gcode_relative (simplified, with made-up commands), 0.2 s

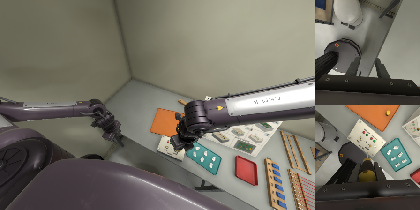R 327 -19 228, 1 0 -100, 66 -76 1, 33. L 292 366 103, 0 0 -100, 99 12 0, 42. Base. Head 20 50. Camera 127 29 756, 60 22 -77, 34 -94 0

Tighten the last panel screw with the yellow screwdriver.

T1 G91 G1 X1.4 Y21.4 Z0.2 A-0.1 B0.2 C24.4 S0.5
